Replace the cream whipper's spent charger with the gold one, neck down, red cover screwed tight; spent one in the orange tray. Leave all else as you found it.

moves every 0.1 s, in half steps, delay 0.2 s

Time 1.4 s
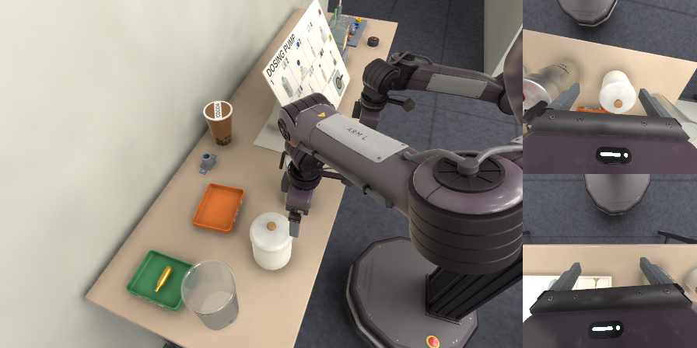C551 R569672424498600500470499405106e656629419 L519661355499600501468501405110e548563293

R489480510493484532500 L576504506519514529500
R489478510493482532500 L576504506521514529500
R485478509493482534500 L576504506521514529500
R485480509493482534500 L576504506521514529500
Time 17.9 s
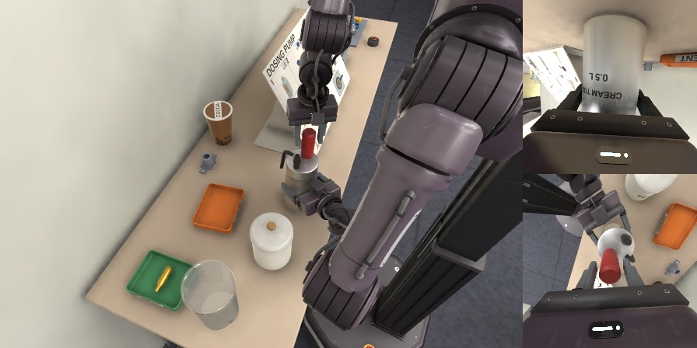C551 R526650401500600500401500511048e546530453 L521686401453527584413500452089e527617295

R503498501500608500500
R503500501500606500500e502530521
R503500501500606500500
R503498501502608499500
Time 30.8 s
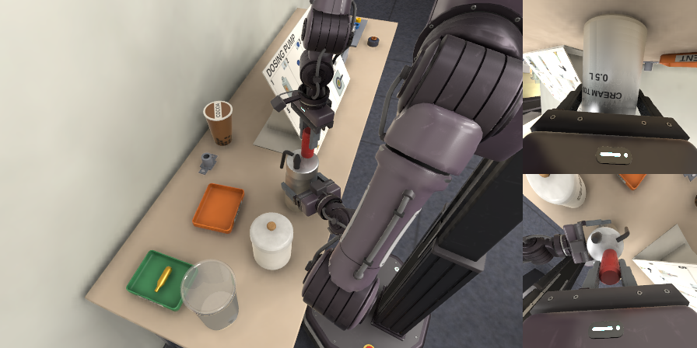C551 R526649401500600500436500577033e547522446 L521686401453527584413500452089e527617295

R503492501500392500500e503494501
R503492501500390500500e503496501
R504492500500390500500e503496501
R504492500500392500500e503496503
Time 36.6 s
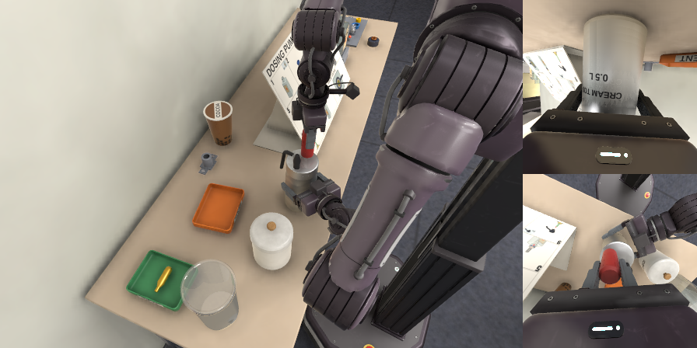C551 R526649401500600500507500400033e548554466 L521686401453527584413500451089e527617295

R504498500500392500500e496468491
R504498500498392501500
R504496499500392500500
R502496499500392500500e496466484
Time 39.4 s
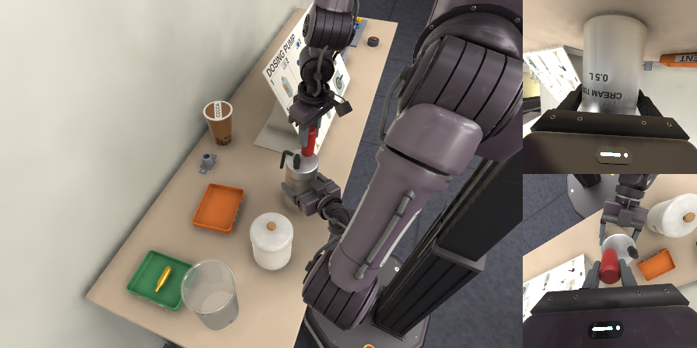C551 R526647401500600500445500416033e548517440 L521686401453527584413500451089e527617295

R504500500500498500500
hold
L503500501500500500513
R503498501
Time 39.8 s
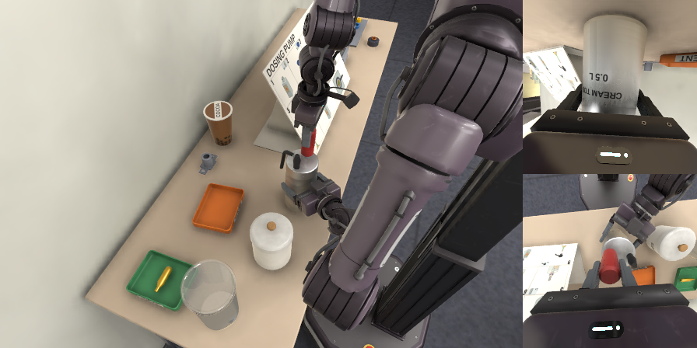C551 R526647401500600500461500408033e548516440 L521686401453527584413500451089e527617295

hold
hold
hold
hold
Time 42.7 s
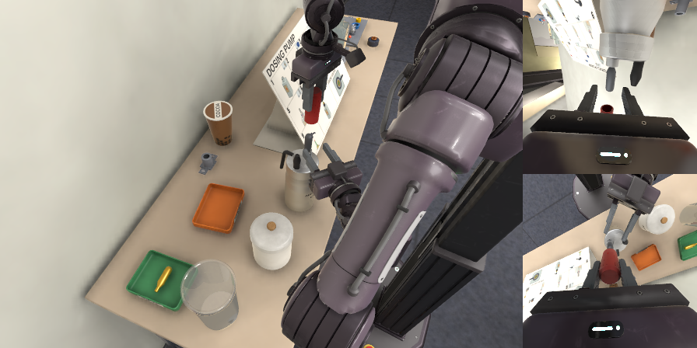C551 R527619401500600500432500427033e564501448 L528647396466500594406500466045e518603282

R503498501 L495498526
L498498511
L501498504
hold
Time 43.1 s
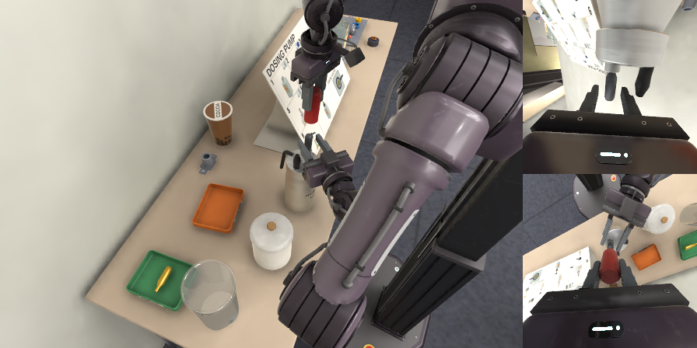C551 R526619401500600500432500427033e564501448 L526647402466500594406500466033e518605285

hold
hold
L503500501500500500492
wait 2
L504492500
L504482500
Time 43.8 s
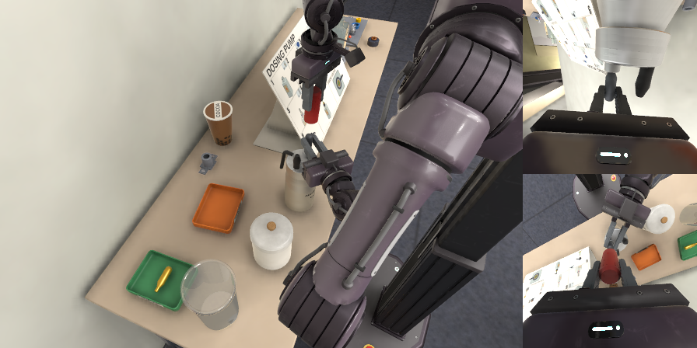C551 R526618401500600500432500427033e564501448 L526647402466500594406500466018e518605285

L505474496
L508472488
L518478459
L525490432498500501500e499464464
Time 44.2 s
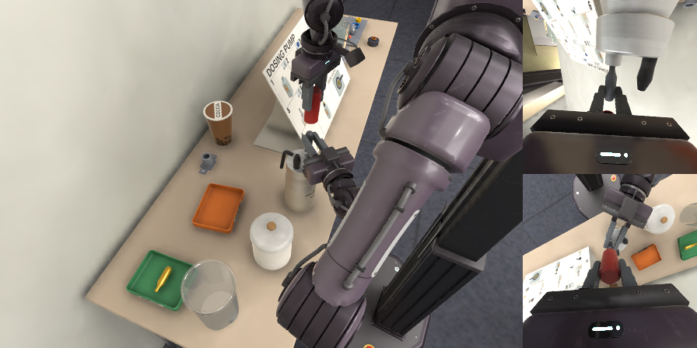C551 R526618401500600500432500427033e564501448 L526643401466500594406500466018e517603283

L516496431494502500500
L498500445487502499500
L475506464476502499500
L458510480470502499500
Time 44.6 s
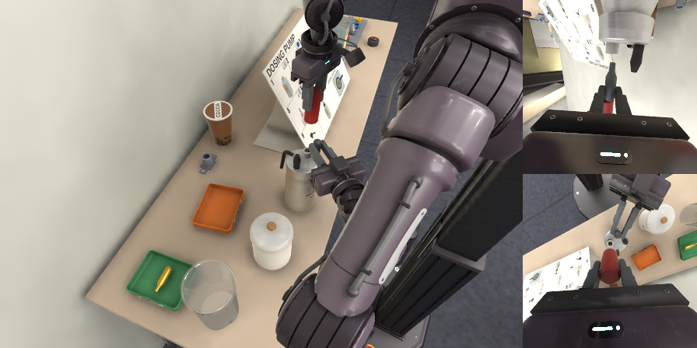C551 R527618401500600500432500427033e564501448 L529641388467504594406499467018e516593275

L448512488464504497500
L444514489463504497500
L445518491461504498500
L448524494462504496500
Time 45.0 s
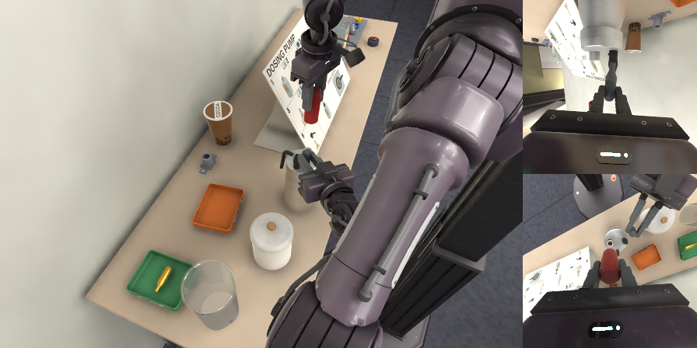C551 R526618401500600500432500427033e564501449 L519644383469527591405493470018e513577268

L451530500462506496500
L450536504462506496500
L451542506461506494500
L454546509463506493500
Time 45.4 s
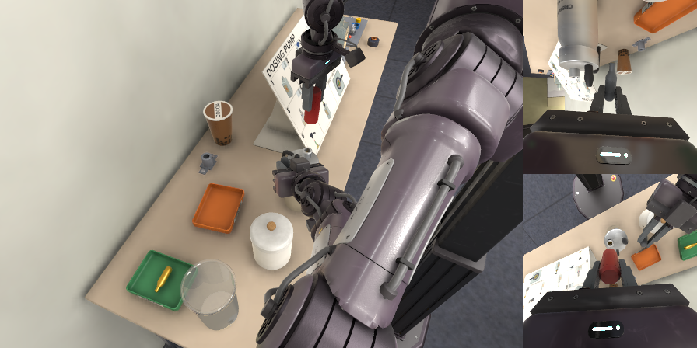C551 R527618401500600500432500427033e564501449 L507650383473553580404487476018e511569267

L455548511463506493500
L454550509461508494500
L454550509461510494500
L455550511464512495500e450530569
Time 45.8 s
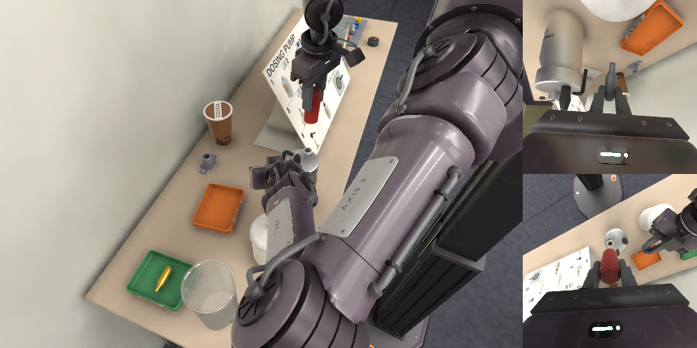C551 R526618401500600500432500427033e564501449 L495660385479575563402486484018e504573274

L456552513466514496500e449528580
L456554513466516496500
L456558513466520496500
L455558516466522496500
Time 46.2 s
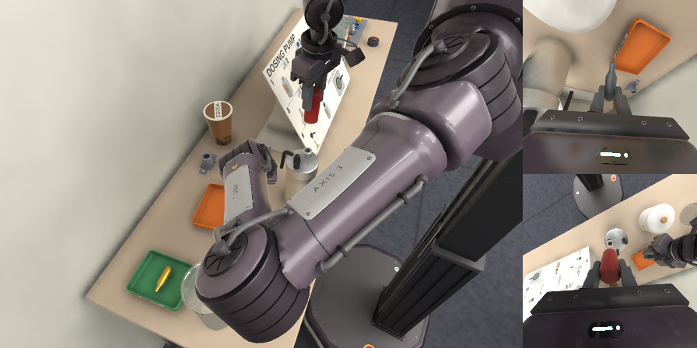C551 R526618401500600500432500427033e564501449 L484672387488590543401488497018e494580290

L455558516469522497500
L455556516469522497500
L455556516469524497500
L455552516471522498500
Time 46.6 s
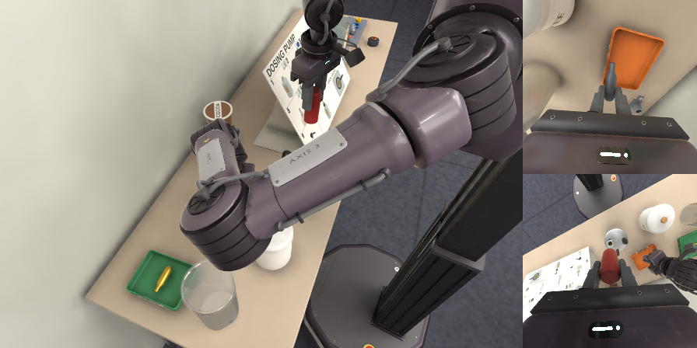C551 R526618401500600500432500427033e564501448 L473686391496598521402492516018e488586313

L463540510478516498500
L474524506485510499500
L490510502
L499502498498502501500
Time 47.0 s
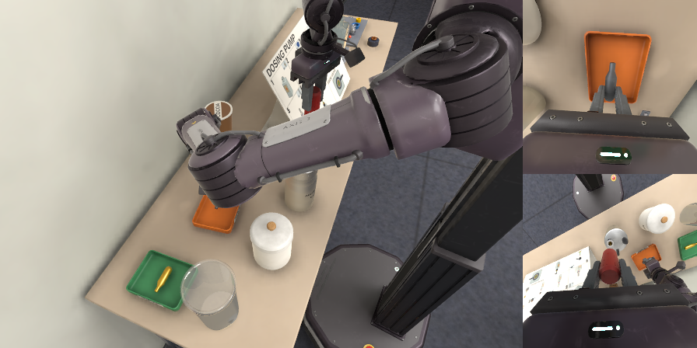C551 R526619401500600500432500427033e564501448 L464696394501600502405500532018e488588335

hold
hold
L503508501
L503520503
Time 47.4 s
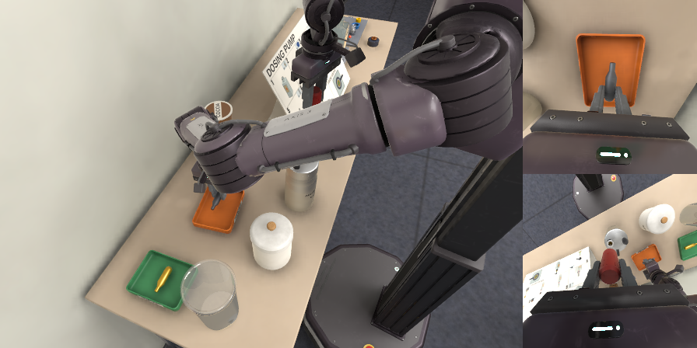C551 R527618401500600500432500427033e564501448 L463697394500600500406500533018e488589336

L504532500
L504538499
L504530500501500502500
L504520499
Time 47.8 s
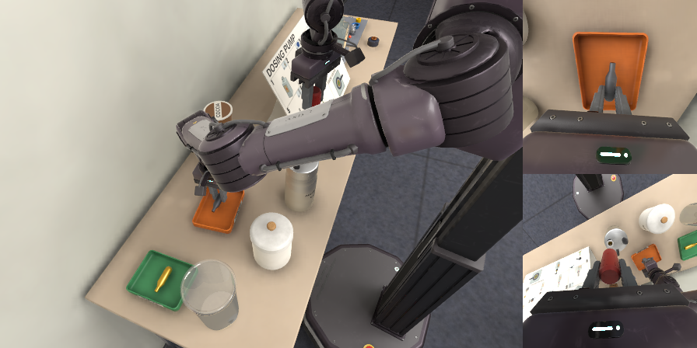C551 R526619401500600500432500427033e564501448 L463703394501600500406501533018e491592339

L502510499
L502504499
hold
L504504499
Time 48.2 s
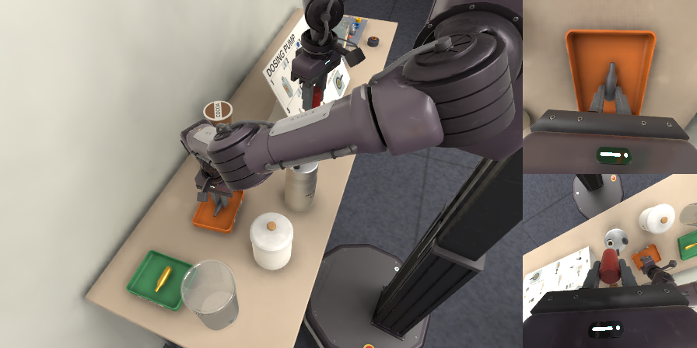C551 R527618401500600500432500427033e564501448 L463707394500600500406500533018e492593341

hold
hold
L504500499500500500515
L504498499
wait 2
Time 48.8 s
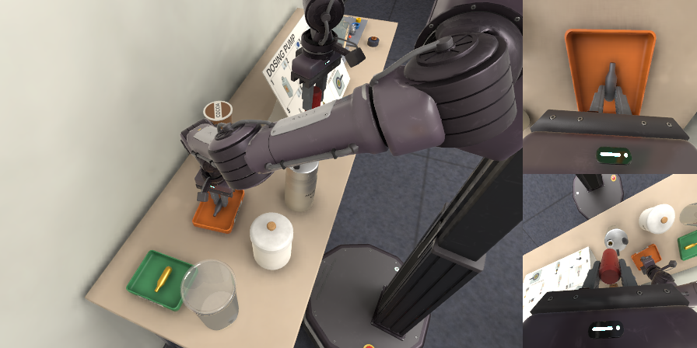C551 R526619401500600500432500427033e564501448 L463707394500600500406500533018e492593341

hold
hold
hold
hold
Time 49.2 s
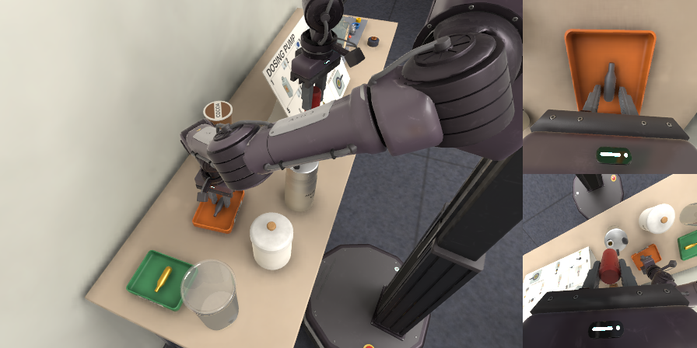C551 R526618401500600500432500427033e564501448 L463707394500600500406500533033e492593341

hold
hold
hold
L504496499
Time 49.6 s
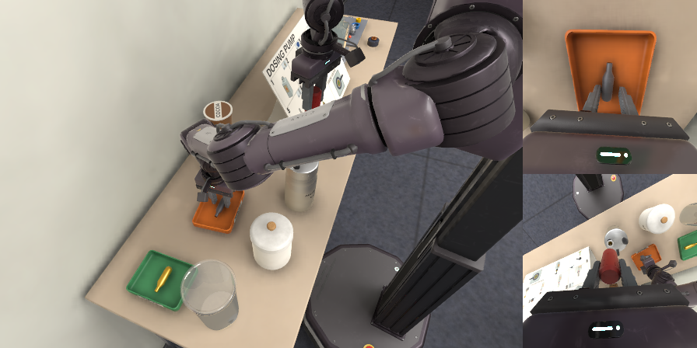C551 R526618401500600500432500427033e564501448 L463707394500600500406500533033e492593341

hold
L502496499
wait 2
L501474497
L499448492500498500509
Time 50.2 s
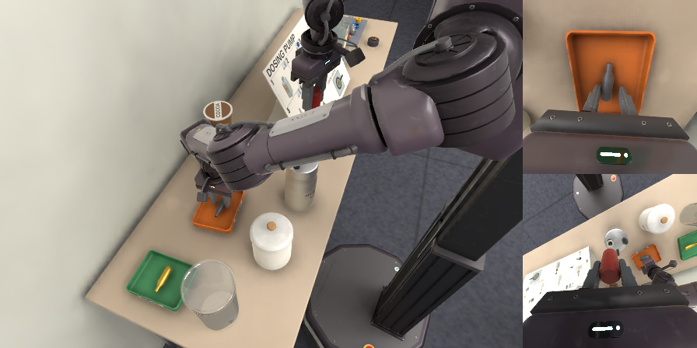C551 R526618401500600500432500427033e564501448 L463707394500600500406500533033e492593340

L488430475e472460461
L478428455
L468440440500502500500
L462460431
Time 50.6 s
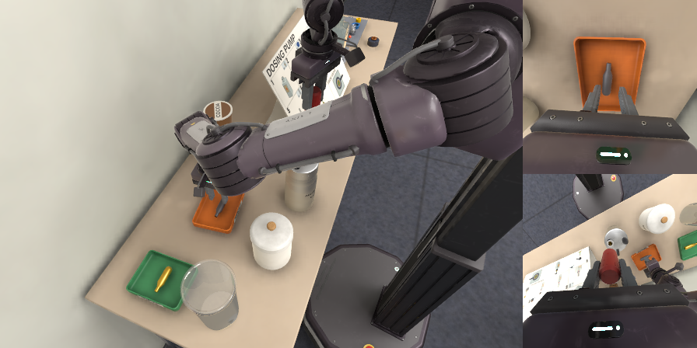C551 R526618401500600500432500427033e564501448 L460695390500600500405500532033e486585330

L457478422
L455492417499502498500
L454498415
L452498416
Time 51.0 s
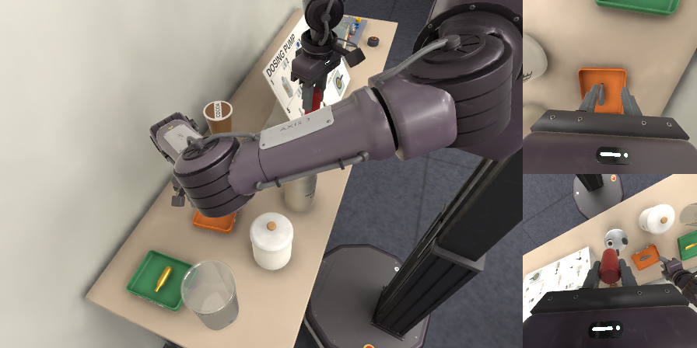C551 R526618401500600500432500427033e564501448 L451688374500600500406500533042e485581318

L453498413499502503500
L453500413
L455510417500502500500
L459522423
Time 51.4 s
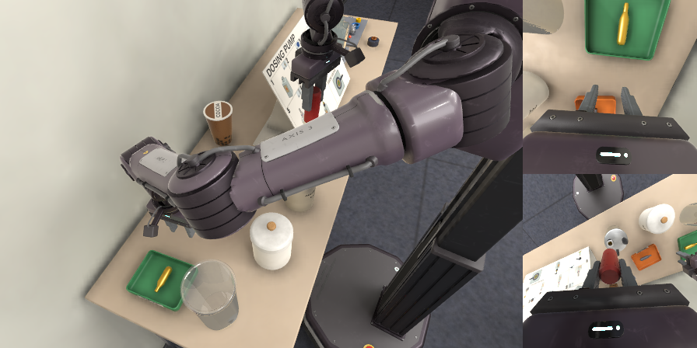C551 R526618401500600500432500427033e564501449 L440688355500600500406500535042e486579310

L469526441
L478522461
L493510481
L502502495
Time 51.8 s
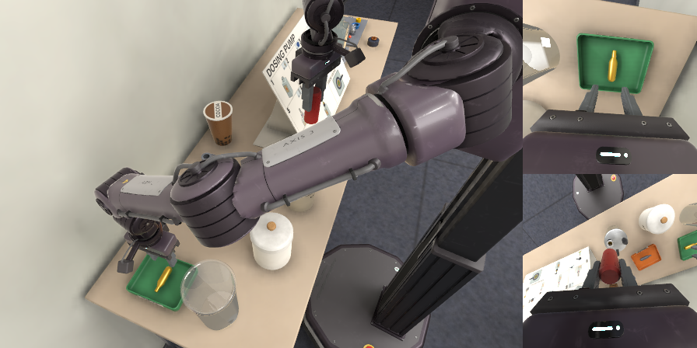C551 R526618401500600500432500427033e564501449 L431693339501600500406500535042e486582312

hold
L504496500
hold
hold
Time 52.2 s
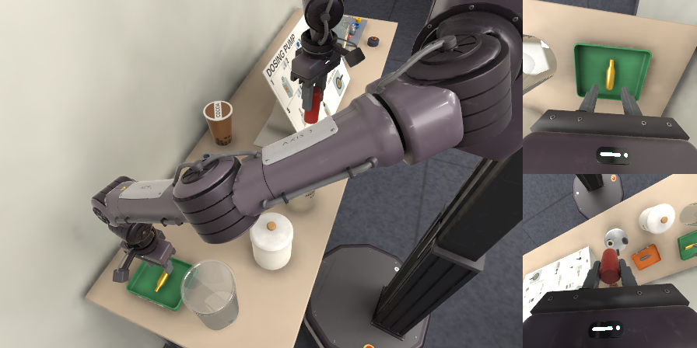C551 R527618401500600500432500427033e564501449 L430694338500600500406500535042e486582312

L504520505500502500500
L505544507
L507548506500502500500
L505540502499502503471
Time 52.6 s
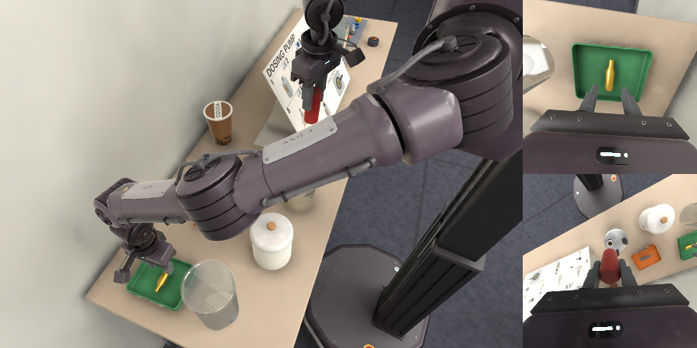C551 R526618401500600500432500427033e564501449 L430699338501600500407501536042e487585317

L504526500
L504514500e509518539
L506504500500500500500e504510526
L506498500
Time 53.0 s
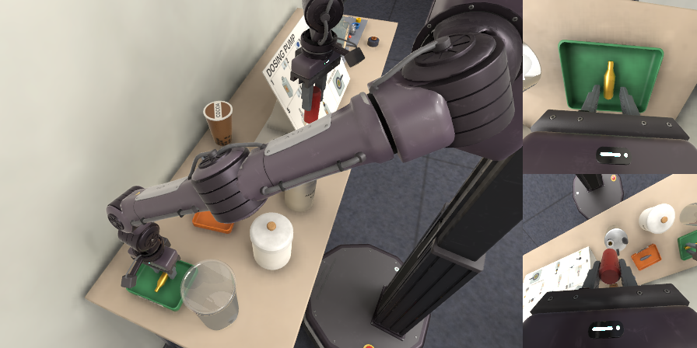C551 R526618401500600500432500427033e564501449 L430707339500600500407500537022e489591326

hold
L506498500500500500492
L506498500500500500492
hold
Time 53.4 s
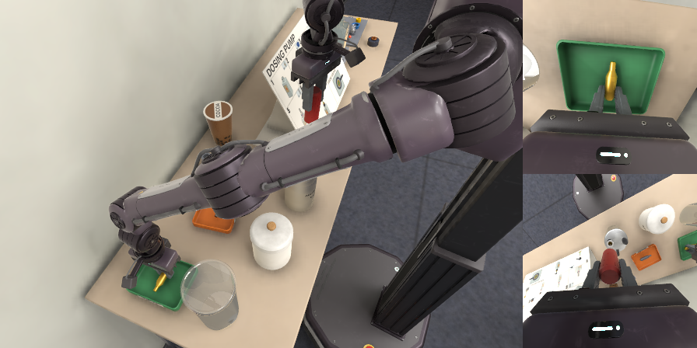C551 R526618401500600500432500427033e564501449 L430707339500600500407500537018e489591327

hold
L508478499
L511458500502498499500
L520436512509496501500
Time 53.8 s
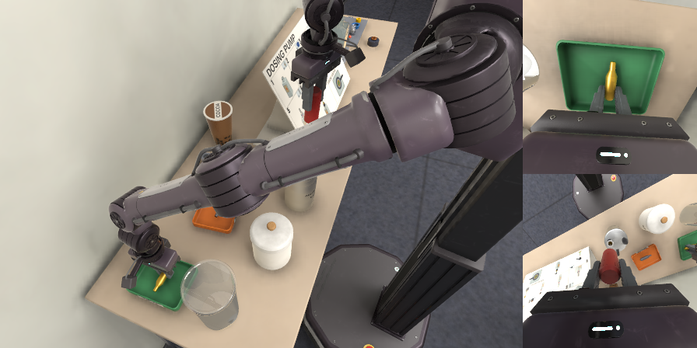C551 R526619401500600500432500427033e564501449 L430706339500600500407500537018e488590324

L532426526517494500500
L542420542523490499500
L553420552530488499500
L557420557534488500500
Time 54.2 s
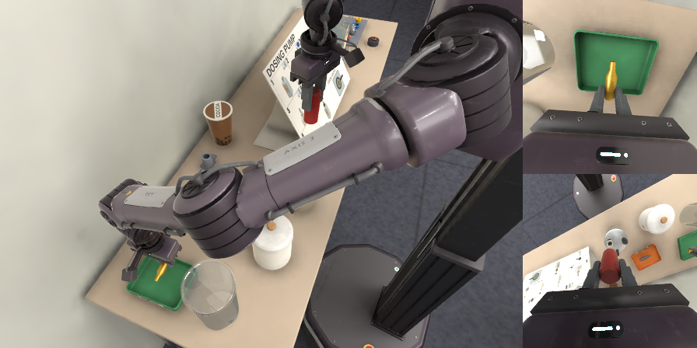C551 R526618401500600500432500427033e564501449 L435691344499599511405496532018e488580302

L555422558534486500500
L556426555534486500500
L558430550534486500500
L562438544534486500500
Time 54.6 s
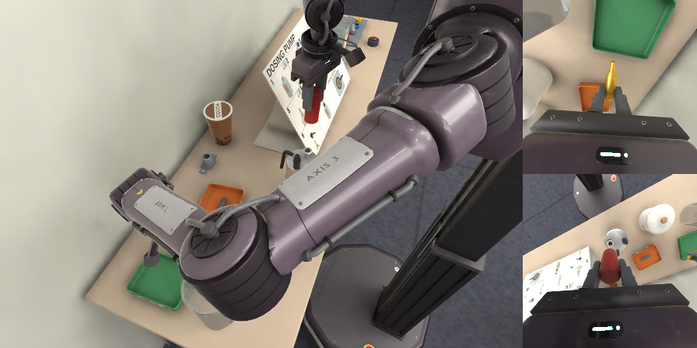C551 R526618401500600500432500427033e564501449 L447674356496594535403489520018e496573284

L568446538534488500500
L574456531535488501500
L576466524535486501500
L579470521535486501500
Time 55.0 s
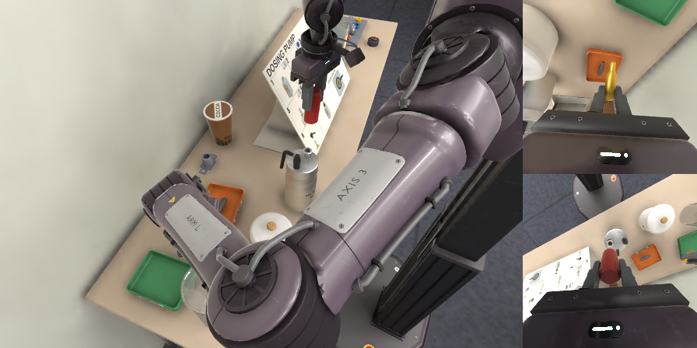C551 R526618401500600500432500427033e564501449 L461662364491582557401485506018e506567271

L580470518535488501500
L580470518535486501500
L580470518535486501500
L580470518535486501500
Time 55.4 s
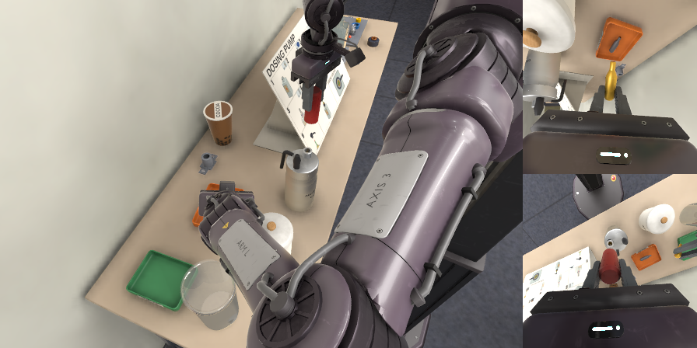C551 R526618401500600500432500427033e564501449 L479656368484564575402485492018e513560264

L581470520535488501500
L584472523533488502500
L587474526533490502500
L591474529535492501500
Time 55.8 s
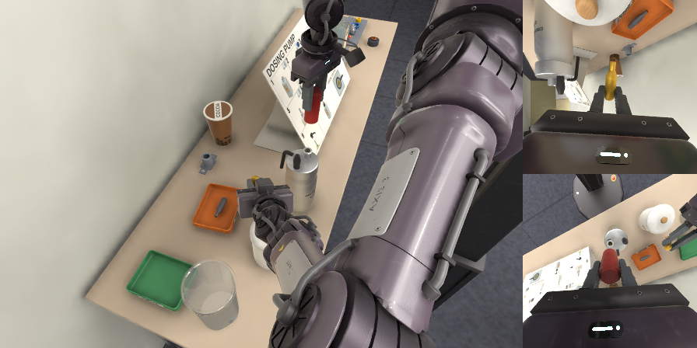C551 R526618401500600500432500427033e564501449 L497649373475543587403488478018e515562264

L591474531535492501500
L592476533535492501500
L593476535533492502500
L583478536530494501500
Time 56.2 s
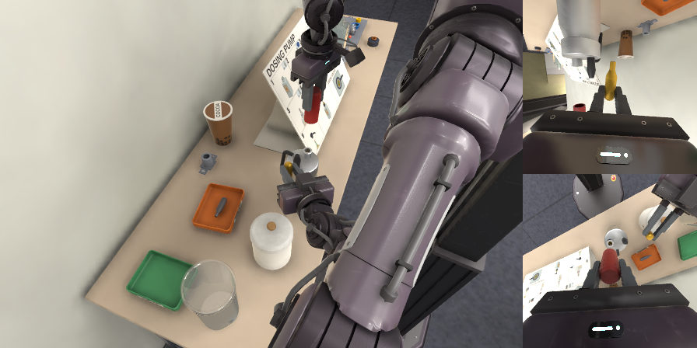C551 R526618401500600500432500427033e564501449 L517644379470519593405494470018e515577267

L567484540526496501500e519584538
L535492546518498502500
L504498554
L488504558
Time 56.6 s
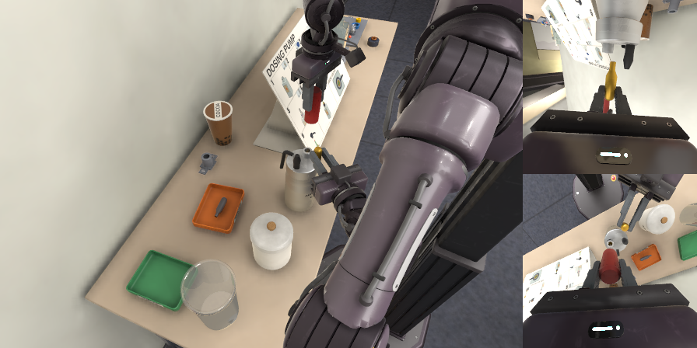C551 R527618401500600500432500427033e564501449 L530641388466501594406500466018e519596275

L484504558
L486504546500500500500
L492504533
L498502518
